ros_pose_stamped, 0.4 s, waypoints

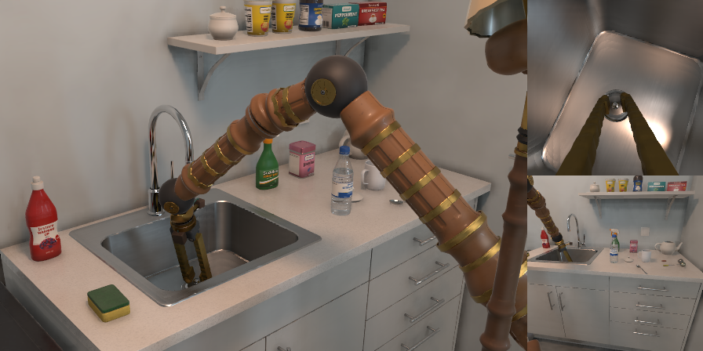R 580 801 34, 33 -9 -94, -27 -96 0, 29. Camera -914 540 924, 93 4 -35, 5 -100 1
pose: {position: {x: 0.5797, y: 0.8011, z: 0.0336}, orientation: {x: 0.976, y: -0.132, z: 0.171, w: 0.023}}
gripper: {position: 0.0288}

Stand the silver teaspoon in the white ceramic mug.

pose: {position: {x: 0.5872, y: 0.7004, z: 0.1487}, orientation: {x: 0.958, y: -0.263, z: 0.098, w: -0.050}}
gripper: {position: 0.0310}
